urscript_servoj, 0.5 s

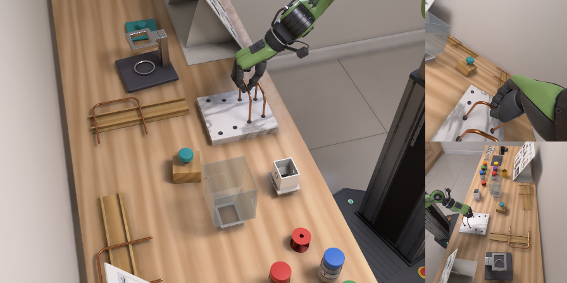R joints -29 40 124 -59 56, 362 -335 118, 12 -2 -99, 90 -41 11, 0, tips 16 40 124, 23 53 125, 7 52 125, -10 42 60. Torso joints 892. Base. Camera 1011 455 1067, -37 -54 -76, -82 57 0
servoj([-0.5113, 0.6932, 2.1635, -1.0220, 0.9839])
rq_move(255)
set_thumb([0.016, 0.040, 0.124])
set_index([0.023, 0.053, 0.125])
set_middle([0.007, 0.052, 0.125])
set_ring([-0.010, 0.042, 0.060])
set_torso([0.892])
set_base([0.000, 0.000, 0.0000])

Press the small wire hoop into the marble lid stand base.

servoj([-0.5164, 0.7077, 2.1785, -1.0312, 0.9981])
rq_move(254)
set_thumb([0.015, 0.040, 0.124])
set_index([0.023, 0.054, 0.126])
set_middle([0.007, 0.053, 0.126])
set_ring([-0.010, 0.041, 0.060])
